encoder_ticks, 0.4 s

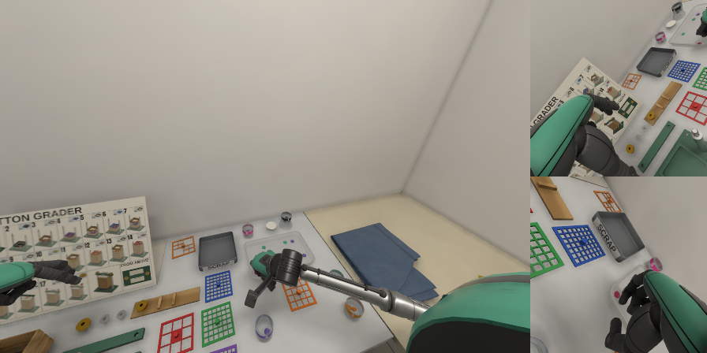R joints 12 48 -40 120 15 -65 34, 415 -173 44, 3 -14 -99, 96 29 -1, 12, tips 17 28 106, 17 66 108, 6 44 74, -10 40 66, -22 39 59. L joints 114 92 -113 131 81 -52 12, 403 269 251, 1 0 -100, -87 49 -1, 96, tips 15 12 123, 24 -105 124, 6 -106 125, -10 -40 66, -22 -39 60. Torso joints 333. Base. Camera 105 -36 617, 80 -35 -48, -39 -92 2
2189,2589,1588,3412,2221,1307,2435,12,17,28,106,17,66,108,6,44,74,-10,40,66,-22,39,59,3347,3097,759,3533,2966,1451,2184,96,15,12,123,24,-105,124,6,-106,125,-10,-40,66,-22,-39,60,333,0,0,2048

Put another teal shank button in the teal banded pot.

2407,2636,1502,3139,2774,1528,1757,12,17,27,107,17,66,108,6,44,74,-10,40,66,-21,39,59,3347,3097,759,3533,2966,1451,2183,96,15,12,123,23,-106,124,6,-106,125,-10,-40,66,-21,-39,60,333,0,0,2048
